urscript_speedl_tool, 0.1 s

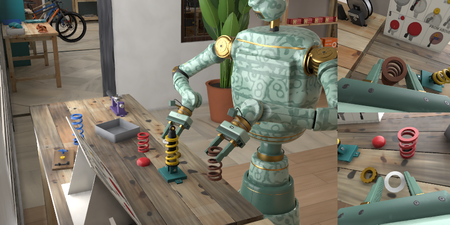R -5 699 1640, -52 69 -51, -70 0 72, 51. L 147 578 1213, -69 60 -40, -50 1 87, 51. Base. Camera 745, 0 33 94, 100 1 0

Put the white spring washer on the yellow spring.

speedl(in_tool([0.193, -0.077, -0.093, 0.14, 0.01, -0.13]), a=5) # right
rq_move(146) # right
speedl(in_tool([0.000, 0.000, 0.000, 0.00, 0.00, 0.00]), a=5) # left
rq_move(161) # left
set_base([0.000, 0.000, 0.00])
